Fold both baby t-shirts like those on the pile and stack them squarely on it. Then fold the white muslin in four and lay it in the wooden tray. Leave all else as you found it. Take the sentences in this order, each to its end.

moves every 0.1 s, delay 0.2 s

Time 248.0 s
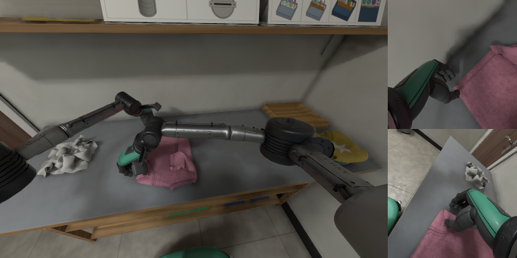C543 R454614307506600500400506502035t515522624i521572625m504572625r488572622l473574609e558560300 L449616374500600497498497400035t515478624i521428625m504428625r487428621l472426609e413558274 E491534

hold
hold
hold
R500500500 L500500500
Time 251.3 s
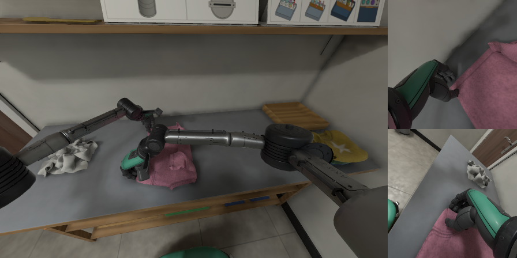C543 R454619308502600500400502502026t515524625i521566625m504564625r488564622l473566609e560563299 L449618374500600501499501400024t514474625i521436625m504435625r488434621l472434609e411560273 E491534

R501504500t500506500i500496500m500495500r500495500l500495500 L499504498t500494500i500505500m500504501r500504500l500505500
Rt501507500i500496500m500495500r500495500l500495500 Lt500494500i500506500m500504501r500504500l500505500
R501504501t501502499i500496500m500495500r500495500l500495500 L499504499t500493499i500506500m500505500r500504500l500505500
R501503501i500496500m500494500r500495500l500495500 L499504499t500492499i500506499m500506499r500504500l500505500
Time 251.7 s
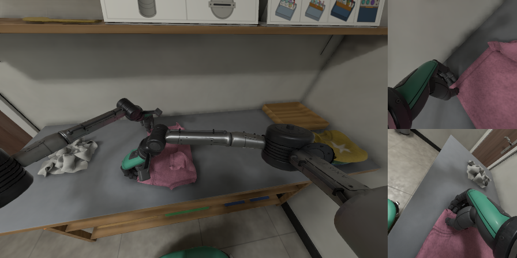C543 R454619308502600500400502502018t514527625i521561625m504558626r488559622l473560609e560563299 L449618373500600501499501400015t515471625i521442626m504439626r488439621l472440609e410560272 E491534

Ri500496500m500494500r500494500l500495500 L499504499t501492499i500506499m500506499r500504500l501505500
R501503500i500495500m500494500r500494500l500495500 L499504499t501497500i500506500m500505500r500504500l501505500
R501503500i500495500m500494499r500494500l500495500 Lm500505500r500504500l500505500
Ri500495500m500495499r500495500l500495500 Lt500499499i500505499m500505500r500504500l500505500
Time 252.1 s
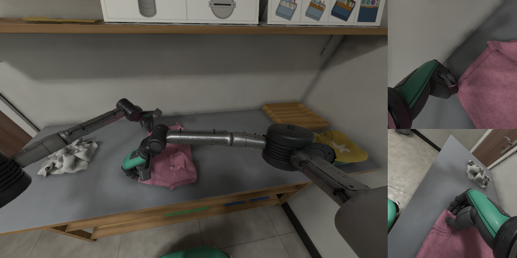C543 R455619308502600500400502502012t515527624i521557625m504552626r488552622l472554609e561563299 L449618372500600501499501400004t515466625i521448625m504446625r487444621l473446609e410560272 E491534

Ri500495500 Lm500505500r500504500l500504500
Ri500495500 Lt500496499i500502499m500503500r500505500
R500504500i500494499m500498500 Lt502483495i499507497m500502498r500506500
Rt501509499m500498499 Lt503470488i498513494m501504496
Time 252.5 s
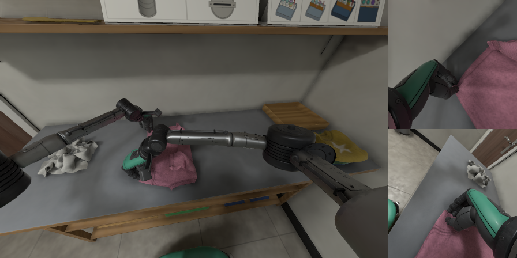C543 R455619307502600500400502502007t515528624i521551626m504548625r488547622l472550609e561563299 L449618372500600501499501400001t515467625i521451625m504451625r487449621l472451609e410560272 E491534

Rt502523493i499490495m501494497 Lt505461481i498519491m501507495
Rt504536486i498485492m501490495
Rt505536484i498483491m501490494 L499503500t506464482i502521490
Lt505465482i499522489m500508496
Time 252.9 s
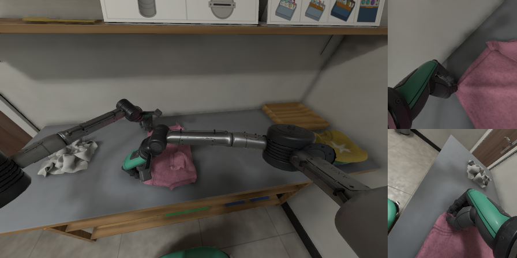C543 R455619308502600500400502502000t515533623i521548624m505547625r488547622l472549609e561563299 L449619372500600501499501400000t515462624i519448626m504451624r487453621l472451609e410560272 E491534

Li498523489
Rt504534484 Lt504465482
Ri497481491 Li497524489m502506497
Rt504534484
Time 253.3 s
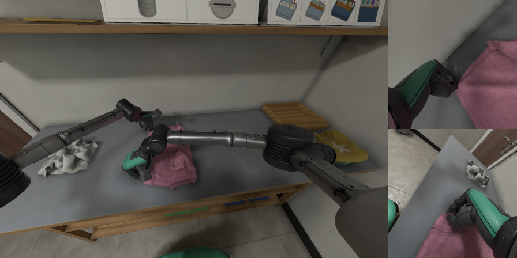C543 R455619308502600500400502502000t515534623i521548625m507548625r488547622l472549609e561563299 L449619372500600501499501400000t515460624i522448626m503454623r487453621l472451609e410560272 E491534

Lm502507497
Rt505535483i497481490
R500502500 L500502500
R500501500 L500501500499501500500t505465482
R500499500 L500500500499501501500
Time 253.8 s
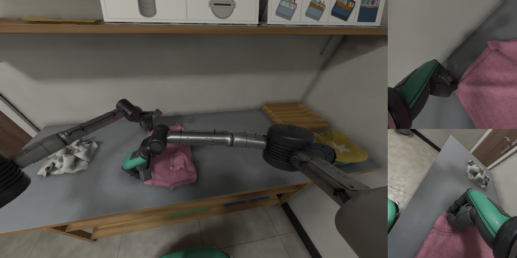C543 R455619307502600500400502502000t515534623i521547625m507548625r488547622l472549609e561563299 L449619372500600501499501400000t515460624i521448626m504454624r487453621l472451609e410560272 E491534

R501496500500500501500 L500498500
R501493500 L501496501500500502500
R502490500500499502500 L501493501499500502500
R502489500500499502500 L502492501499500503500
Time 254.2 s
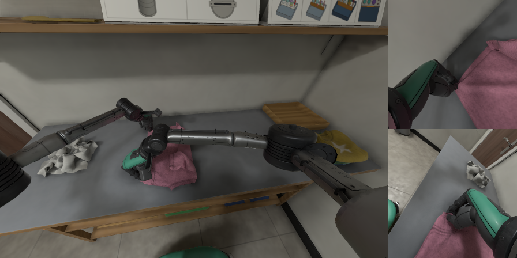C543 R455617307501600500400501502000t516534623i521548625m507548626r488547622l472549609e562563298 L449618372498600500498500400000t515460624i521448626m504454624r487453621l472451609e410559272 E491534

R503489501500500502500 L502492501500500503500
R504489501500500502500 L503493501500500504500
R506488501500499503500 L504492501500500505500
R509488502500499504500 L505492501500500506500
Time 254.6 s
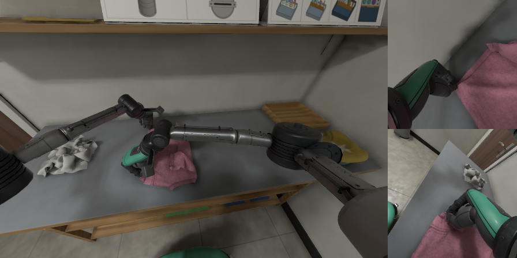C543 R456613308498600500400498501000t516534623i521548625m507548625r488547622l472549609e565562299 L450615372493600500498500400000t515460624i521448626m504454624r487453621l472451609e412558273 E491534

R510488502500499504500 L507493501500501507500
R511490502500499504500 L508494502500501508500
R512491503500499504500 L508495502500500508500
R514492503499498504500 L509495503500500507500
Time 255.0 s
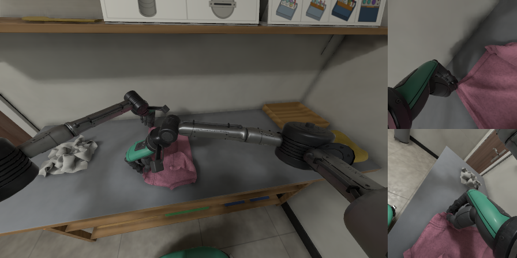C543 R460608309492600501400492499000t516535623i521548625m507548626r488547622l472549609e571561298 L452612373483599500498499400000t515460624i521448626m504454624r487453621l472451609e415556276 E491534

R515492503499498504500 L509495503500500507500
R515494503500498504500 L510497502500500508500
R516496503500498505500 L511498502500500509500
R517499504500499505500 L510499503500500509500
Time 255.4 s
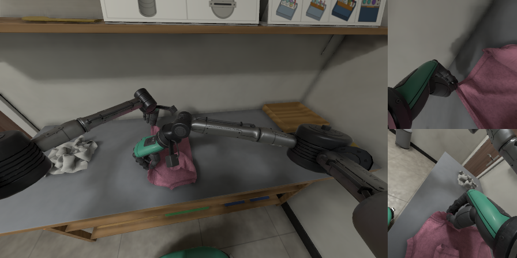C543 R466604310485599500401485497000t516535623i521548625m507548626r488547622l472549609e579562296 L456610374472596500498499400000t515460624i521448626m504454624r487453621l472451609e421554279 E491534

R517502504500499505500e520501492 L511500503501500508500
R516504504499499505500 L511502502501500508500
R515506504499499505500 L510503502500500509500
R514507503499499505500 L510504502500500508500
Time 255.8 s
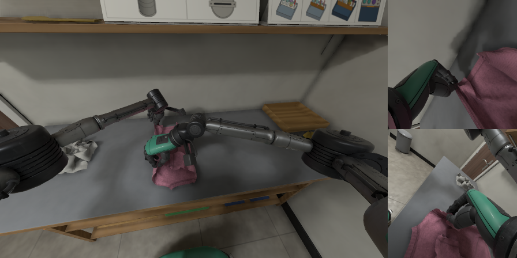C543 R473605311478597499403478495000t516535623i521548625m507548626r488547622l472549609e588562292 L460610375460592500498500400000t515460624i521448626m504454624r487453621l472451609e428554282 E491534

R513507503500499505500 L509504502500500507500
R510506503500500504500 L507504501500500506500
R509507502500500503500 L507504501500500505500
R508507502500499503500 L506505501500500505500
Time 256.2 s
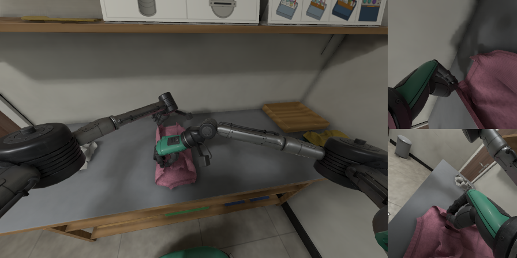C543 R478608313471596499405471494000t516535623i521548625m507548626r488547622l472549609e593565288 L463611376451587500498499400000t515460624i521448626m504454624r487453621l472451609e436554284 E491534

R507508502499499503500 L506506501500500505500
R505507501499499502500 L505506501500500504500
R504506501500500502500 L504505501501500503500
R503505501 L502504501501500502500
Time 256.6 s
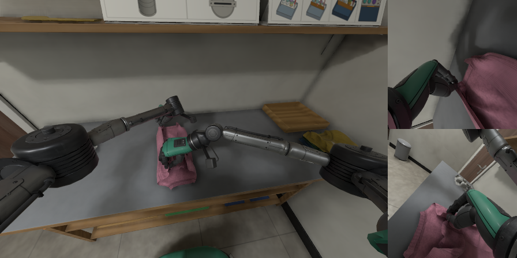C543 R481611314467594497406467493000t516535623i521548625m507548626r488547622l472549609e596567285 L466614377445583500498499400000t515460624i521448626m504454624r487453621l472451609e442555284 E491534

R501504500 L501503500500500502500
R500502500500499500500 L500501500
hold
hold
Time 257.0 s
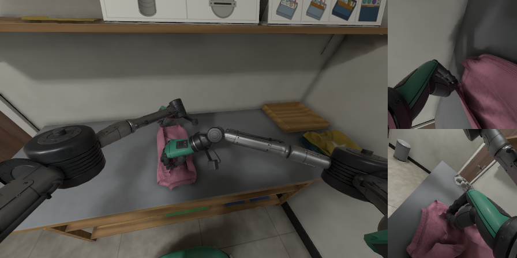C543 R482613314466594498406466493000t516535623i521548625m507548626r488547622l472549609e596569284 L466615377442582500499499400000t515460624i521448626m504454624r487453621l472451609e445556284 E491534

L501500500
R501500499 L502500500
R502500500500500501500 L503500500500500501500
R503501500 L504500501
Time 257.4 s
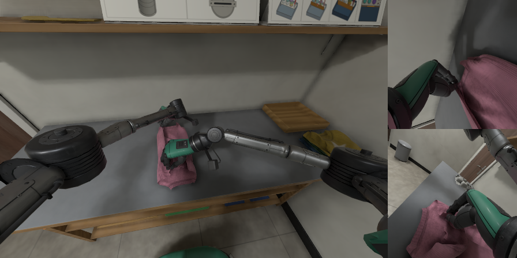C543 R482613314466594498406466493000t516535623i521548625m507548626r488547622l472549609e596569284 L466615377442582500499499400000t515460624i521448626m504454624r487453621l472451609e445556284 E491534

R504501500500501502500 L506501501500501502500
R504501500 L506501501501501502500
R504501501500500502500 L507501501501500502500
R503501501 L505501501500500502500
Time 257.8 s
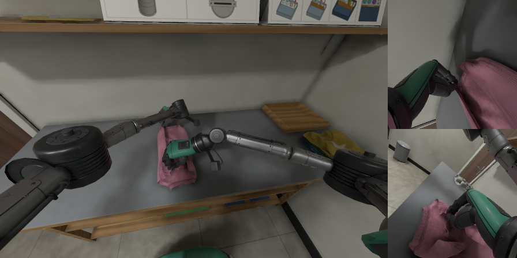C543 R484613314464593498407464493000t516535623i521548625m507548626r488547622l472549609e598569282 L469616378440580501498500400000t515460624i521448626m504454624r487453621l472451609e449556284 E491534

R503501500499500501500 L504501501500500502500
hold
hold
hold
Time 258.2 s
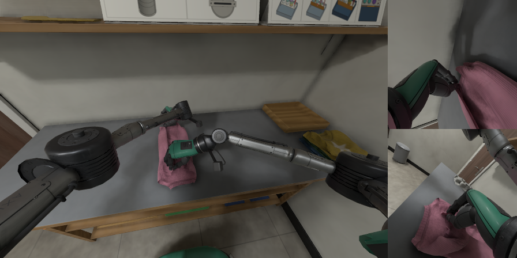C543 R485614314462593497408462493000t516535623i521548625m507548626r488547622l472549609e598570281 L470616378439579501498500400000t515460624i521448626m504454624r487453621l472451609e453556284 E491534

hold
R500500500t504534484
Rt503529487i498485493m498492495r499503500l500502500 Lt504472486i498519491m501503497r500497501l499497500
Rt501512496i499501499m498504499r499510500l499509501 Lt501491495i499504497m500492500r500492500l498489501
Rt500495500i500514501m499512499r499521502l499516501 Lt500510500i500489499m500483501r499482501l499483501
Rt500490501i501518500m499518500r500516501l500516500 Lt500516501i500486500m500486501r500485500l501482500
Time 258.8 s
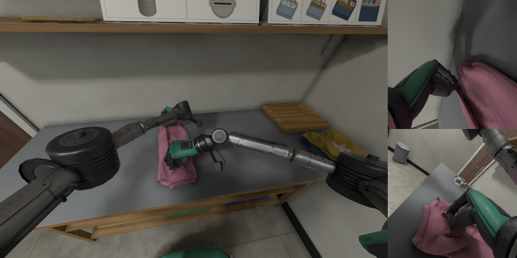C543 R485614314462593497408462493000t515535623i520550625m505549625r487550622l472552610e598570281 L470616378439579501498500400000t515458623i521446627m504452623r487451622l472448609e453556284 E491534

Rt500487502i500518500m499518500r501508499l501511499 Lt500519502i500485499m501483501r501491499
Rt500492501i500510499m499511500r501504498l501506499 Lt500511501i500492500m500491501r501493500
Ri500503500m500504500l501504499 Lt500503500i500498499r500495500
Ri500499500 Li500501500m500500501
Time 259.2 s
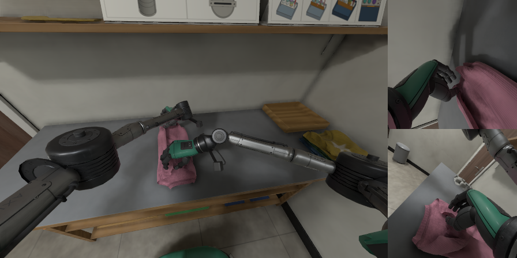C543 R485614314462593497408462493028t515525624i521569625m504568625r487565622l472568609e598570281 L470616378439579501498500400028t515475624i521431625m504432625r488436621l472430610e453556284 E491534

Rm500499500 Lm500501500
Rt500501500 L501500499
hold
R501500501501500500500 L501500500
L501500500
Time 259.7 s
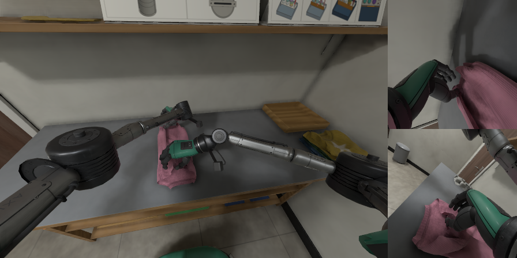C543 R485614314462593497408462493028t515525624i521568625m504568625r488568621l473570609e598570281 L470616378439579501498500400027t515474624i521432625m504432625r487432622l472430609e453556284 E491534

R502500500 L502500500
R503499500 L503500500
R504499500 L504500500
R507498501 L506499501
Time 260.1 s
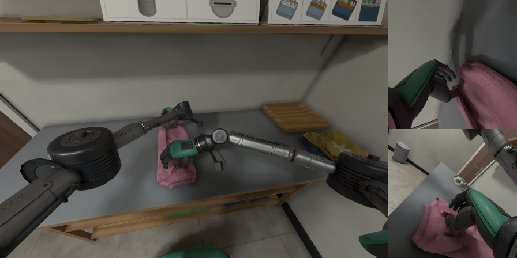C543 R486614314463593498408462493027t515526624i521568625m504568625r488568621l473570609e599570281 L471616378439579501498500400027t515474624i521432625m504432625r487432622l472430609e454556284 E491534

R511497501 L509498501
R513496502 L510497501
R513495502 L509497501
R513493502500501499500e509490497 L506495501500500499500
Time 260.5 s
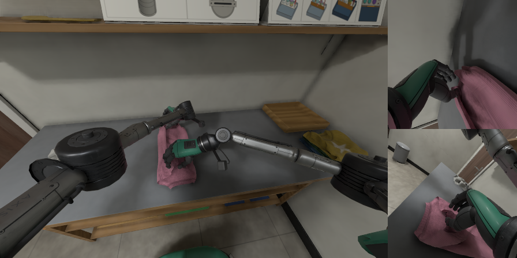C543 R489613315463593498408462493027t515526624i521568625m504568625r488568621l473570609e602569279 L474616378439579501498500400027t515474624i521432625m504432625r487432622l472430609e459556283 E491534

R512490502500502498500 L504492501500500497500
R512487503500504498500 L503488500500500494500
R512484503500505497500 L503486499500500493500
R512483503500505497500 L502484499500499492500
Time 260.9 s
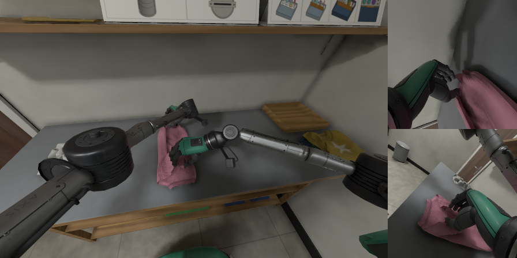C543 R495610316464593499407464495027t515526624i521568625m504568625r488568621l473570609e606565278 L477614379441581501498500400027t515474624i521432625m504432625r487432622l472430609e458555284 E491534

R510485502500505497500 L501486499500499493500
R508488502500504498500 L500488500500500494500
R506490502500503498500 L500491499500500495500
R503494501 L500494499500500497500
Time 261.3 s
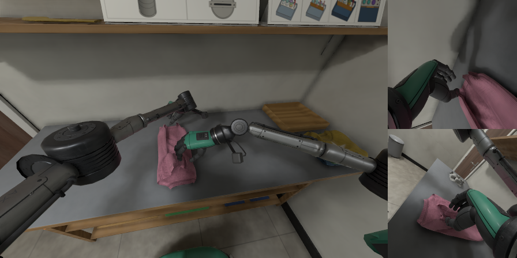C543 R500603318468595502405468503027t515526624i521568625m504568625r488568621l473570609e610560276 L478607379451587501499500400027t515474624i521432625m504432625r487432622l472430609e451553285 E491534

R501498500499501499500
hold
R500500500500500500500
hold
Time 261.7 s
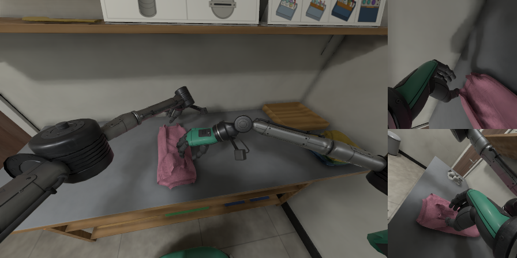C543 R501601318469595502405469505027t515526624i521568625m504568625r488568621l473570609e611559276 L478606378453588501499500400027t515474624i521432625m504432625r487432622l472430609e449552285 E491534

R501499501500501500500 L497498498500500499500
R504497503500503499500 L493495496500501496500
R507496506500506497500 L488492493500501494500
R509495509500508496500 L484490490500501492500
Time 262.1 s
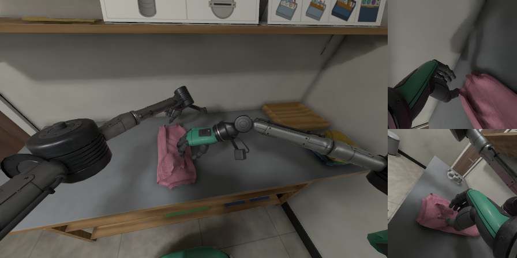C543 R502601319470595502405470507027t515526624i521568625m504568625r488568621l473570609e611558276 L477605378455589501498500400027t515474624i521432625m504432625r487432622l472430609e445552285 E491534

R512493511499510495500 L479488486499502489500e454498492
R515492514499512494500 L475486483499502488500e449497488
R515493515499513494500 L474486482499502488500
R515494515499514495500 L474488482499502488500
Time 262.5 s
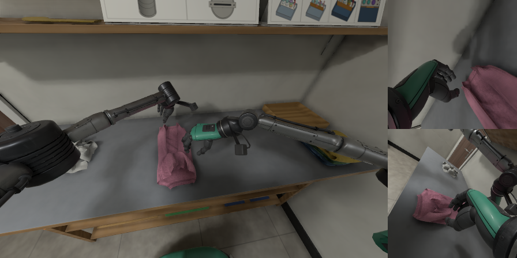C543 R507598324477597505405477521027t515526624i521568625m504568625r488568621l473570609e613555275 L469600372469595502495500400027t515474624i521432625m504432625r487432622l472430609e426552282 E491534

R515495516498513495500 L475490483499503489500
R514497516498512495500 L477494482499503491500
R513498516498512495500 L478497482499502492500
R513499516498513496500 L479498482499502493500
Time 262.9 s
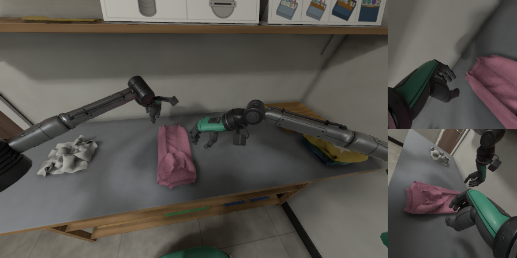C543 R514596331486599506410485540027t515526624i521568625m504568625r488568621l473570609e614552275 L459596364484599502491501400027t515474624i521432625m504432625r487432622l472430609e409553273 E491534

R512499517499512496500 L480500483498502494500
R512500517499512496500 L480500483498502494500
R512500516498512497500 L481500483499502495500
R511500516498511497500e498495504 L482499482499502496500
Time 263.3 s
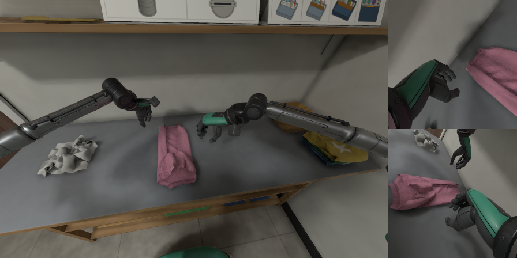C543 R520596338493600506418491556027t515526624i521568625m504568625r488568621l473570609e614551275 L450596357494600501488500401027t515474624i521432625m504432625r487432622l472430609e398554264 E491534

R509499515499510498500 L485500484499502496500
R508499513499508498500 L487500487500502497500
R506500509499506499500 L491500490
R504500507499505499500 L494499493499501499500
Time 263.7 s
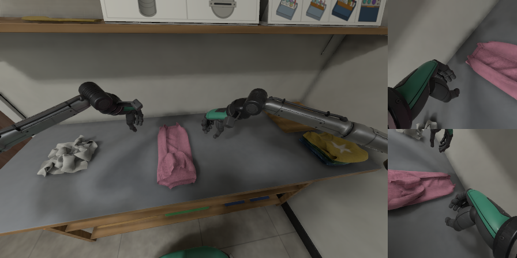C543 R524596344497600504427495568027t515526624i521568625m504568625r488568621l473570609e613550277 L444596350499600500485500401027t515474624i521432625m504432625r487432622l472430609e391554256 E491534

R503500504 L496499496
hold
hold
hold
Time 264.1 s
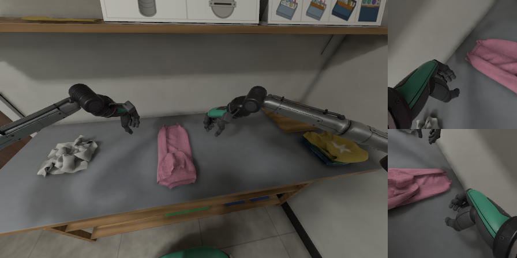C543 R526596346498600503430496572027t515526624i521568625m504568625r488568621l473570609e612550278 L442596348500600500485500401027t515474624i521432625m504432625r487432622l472430609e390554253 E491534

Rt507503501i500507501m500502501
Rt533519495i501524500m500519505r499509502l499502501
Rt549538482i503551491m500541503r498527502l495514500
Rt544554465i505560478m500568487r496556492l491531493
Rt515559456i505551472m500562477r496564478l490540485
Rt495544464i503527480r497545478l493536479 L500500499
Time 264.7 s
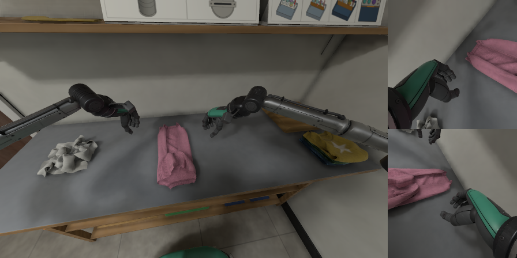C543 R525596346498600503430496571036t556549616i523604623m504596630r486585624l470578609e612550278 L442596348500600499485500401027t515474624i521432625m504432625r487432622l472430609e390554254 E491534

Rt486525480i501511490r499521485l497520486
Rt493509493i500504496m501508492r500507493l499509492
Rt494504498m501506494r500505494l499505494 Lt500502500i500498500m500498500r500498500l500498500
R498501498501498501500t497502500 Lt500506500i500494500m500494500r500494500l500493500
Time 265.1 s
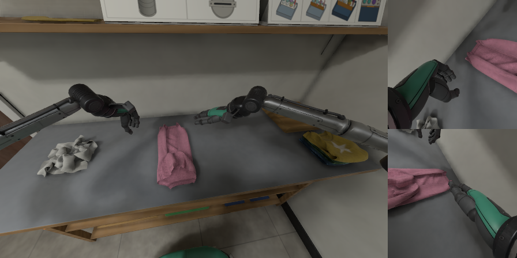C543 R525596346498600503430496571029t560601575i527642599m504648607r483641602l462619590e612550278 L442596348500600500485500401027t515474624i521432625m504432625r487432622l472430609e389554253 E491534

R496504494502496502500 L500500501m500494500
R495507490502493503500 L500500502501500500500e500497501
R493509487503490504500 L501500502
R491512484504487505500 L502499502501501500500
